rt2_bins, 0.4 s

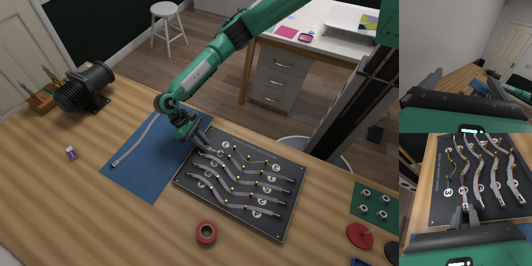R 506 -440 18, -8 69 -72, 99 11 -1, 16. L 630 99 494, 53 -84 -9, -83 -54 12, 110. Camera 876 -192 710, -47 -34 -81, -57 82 -2

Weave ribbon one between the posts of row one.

0 131 128 128 127 129 133 255 128 128 128 128 128 128 0
